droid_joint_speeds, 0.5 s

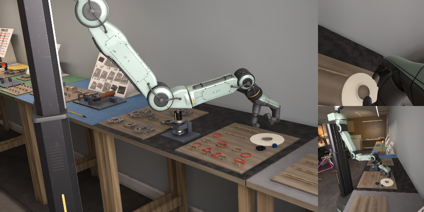R joints 7 26 76 11 -68 -16, 745 -27 62, -3 2 -100, 99 14 -2, 33, tips 21 20 133, 21 92 134, 8 53 89, -13 49 80. Torso joints 751. Base. Camera -66 -1510 691, 22 93 -29, 96 -26 -8

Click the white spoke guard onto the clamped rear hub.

[-0.06, 0.00, -0.01, -0.25, 0.07, 0.40, 0.71, 0.000, 0.000, 0.000, 0.000, 0.000, 0.000, 0.000, 0.000, 0.000, 0.000, 0.000, 0.000, 0.000, 0.000, 0.000, 0.000]
